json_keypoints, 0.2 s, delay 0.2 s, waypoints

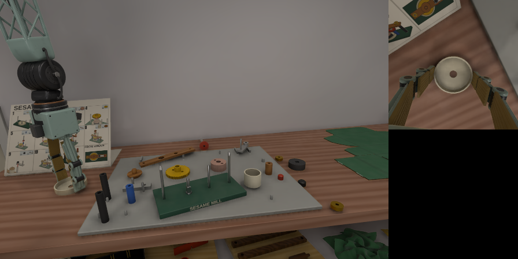R 529 -173 27, 0 0 -100, -63 -78 0, 96. Base. Camera -128 -547 372, 95 -7 -30, -10 -99 -6
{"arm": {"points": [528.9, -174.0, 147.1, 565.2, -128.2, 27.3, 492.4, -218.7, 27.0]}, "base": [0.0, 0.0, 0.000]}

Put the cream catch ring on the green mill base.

{"arm": {"points": [528.2, -173.4, 147.7, 563.2, -129.5, 27.9, 493.2, -216.4, 27.6]}, "base": [-0.1, -0.5, 0.000]}
